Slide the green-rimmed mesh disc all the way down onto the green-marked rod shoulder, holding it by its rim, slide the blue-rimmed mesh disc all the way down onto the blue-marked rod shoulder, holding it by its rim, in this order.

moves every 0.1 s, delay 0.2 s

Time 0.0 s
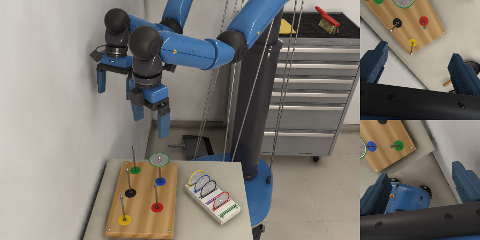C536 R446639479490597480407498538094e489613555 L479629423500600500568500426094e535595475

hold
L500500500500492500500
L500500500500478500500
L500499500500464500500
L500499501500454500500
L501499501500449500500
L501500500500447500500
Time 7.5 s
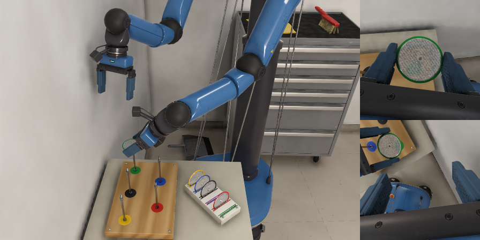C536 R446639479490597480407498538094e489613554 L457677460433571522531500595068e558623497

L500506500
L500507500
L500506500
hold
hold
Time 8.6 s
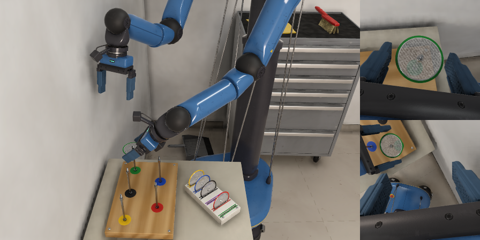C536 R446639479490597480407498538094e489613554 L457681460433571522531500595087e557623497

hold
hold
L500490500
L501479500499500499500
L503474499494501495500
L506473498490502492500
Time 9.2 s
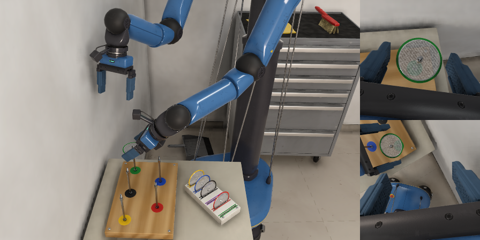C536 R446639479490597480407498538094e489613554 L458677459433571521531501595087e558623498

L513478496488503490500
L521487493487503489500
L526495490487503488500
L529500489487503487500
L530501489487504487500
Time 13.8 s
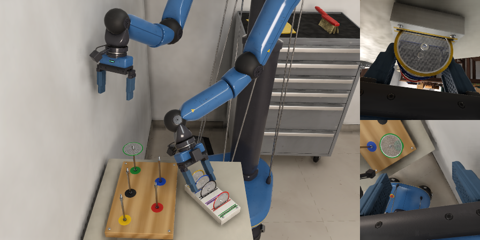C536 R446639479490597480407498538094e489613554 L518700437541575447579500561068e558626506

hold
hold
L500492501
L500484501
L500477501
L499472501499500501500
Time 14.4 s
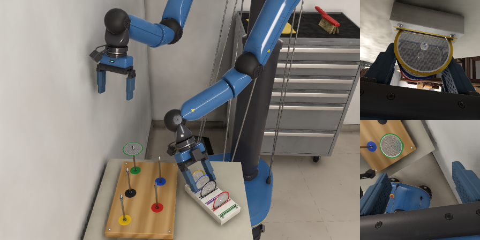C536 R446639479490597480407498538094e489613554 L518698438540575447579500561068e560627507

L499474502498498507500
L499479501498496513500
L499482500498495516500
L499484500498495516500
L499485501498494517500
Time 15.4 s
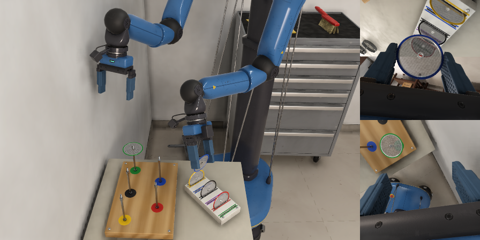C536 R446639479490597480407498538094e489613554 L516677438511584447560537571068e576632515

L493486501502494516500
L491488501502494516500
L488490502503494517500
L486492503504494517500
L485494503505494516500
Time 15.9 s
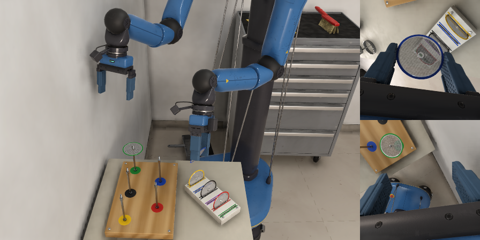C536 R446639479490597480407498538094e489613554 L512670439489586450537550578068e581633517

L484496503505494516500
L484498503505494516500
L484499504506494516500
L484499504507495516500
L483499504507495516500
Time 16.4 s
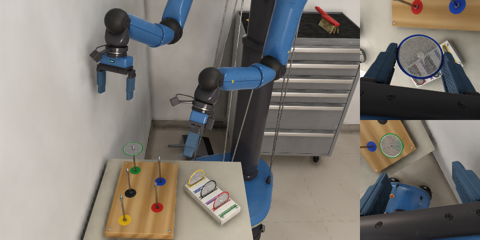C536 R446639479490597480407498538094e489613554 L503667441468584456511549586068e582633518

L483500504508495515500
L484501504509495515500
L484500503509495515500
L483500504509495515500
L483499504510495514500
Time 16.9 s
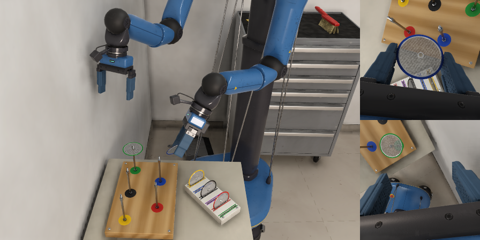C536 R446639479490597480407498538094e489613554 L494667443448578465489535593068e583633518

L484500504510496514500
L484502504511496514500
L485505504511496513500
L487511503509498511500
L491517502507499508500
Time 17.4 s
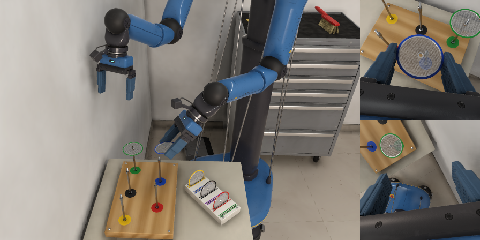C536 R446639479490597480407498538094e489613554 L486668445433569473475514596068e582633517

L495516501504499504500
L499512501
L500506501
hold
hold
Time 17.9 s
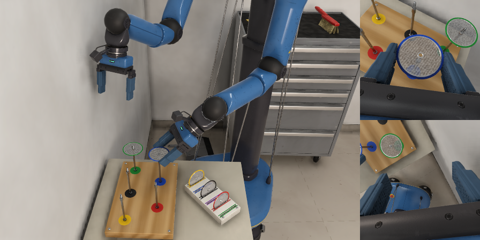C536 R446639479490597480407498538094e489613554 L481676446425563478471500596068e581633515

L500501499
L500503499
L500503499
L500502500
L500502500
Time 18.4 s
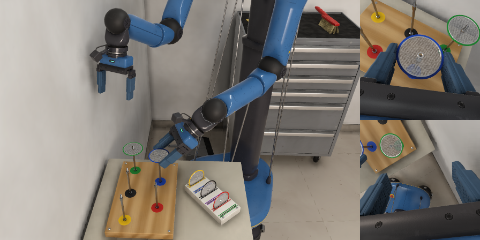C536 R446639479490597480407498538094e489613554 L481677445425563478472500596068e581633515

L500504500
L500505500
L500507500
L501509500
L501511500
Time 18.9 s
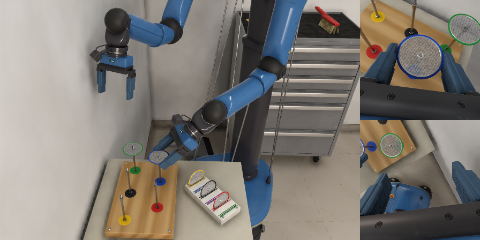C536 R446639479489597480407498538094e489613554 L481678445425562478472500596068e581633515

L500505500
hold
hold
hold
hold
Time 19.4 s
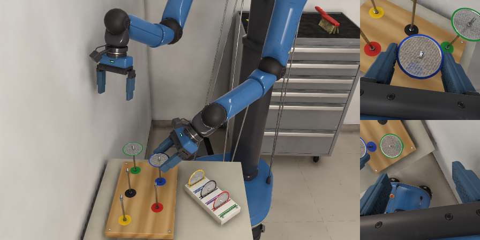C536 R446639479490597480407498538094e489613554 L481681445425563478472500596068e581633515

L500500500500500500519
hold
hold
hold
hold
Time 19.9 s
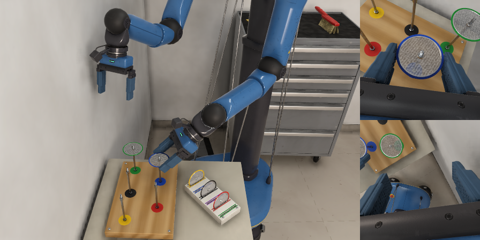C536 R446639479490597480407498538094e489613554 L481681445425563478472500596083e580633515

hold
L501496500
L504488501
L508480502
L512473503
L518469506
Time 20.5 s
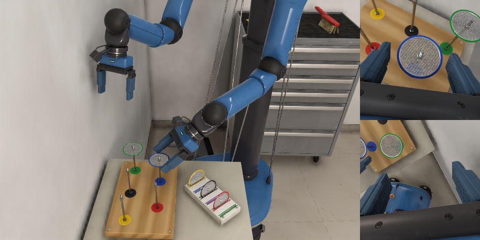C536 R446639479490597480407498538094e489613554 L482677446425563478472500596087e582633516

L524466508
L527467508
L525471508
L521477507
L516482505
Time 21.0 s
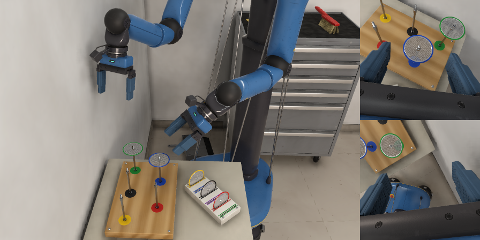C536 R446639479490597480407498538094e489613554 L494660449425563478471500596087e589634524

L510489503
hold
hold
L500500500
hold
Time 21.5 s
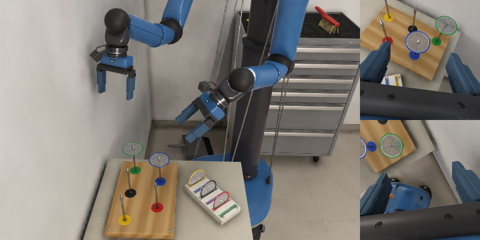C536 R446639479490597480407498538094e489613554 L500654451425563478471500596087e591634526

hold
hold
hold
hold
hold
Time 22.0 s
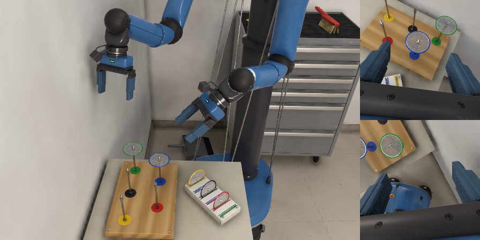C536 R446639479490597480407498538094e489613554 L500653451425563478472500596087e591634526

hold
hold
hold
hold
hold
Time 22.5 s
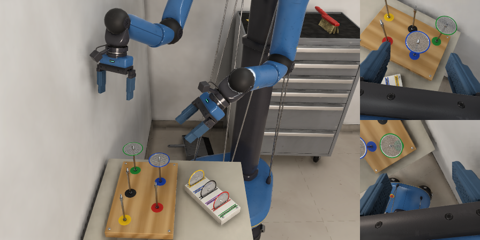C536 R446639479490597480407498538094e489613554 L500653451425563478472500596087e591634526

done
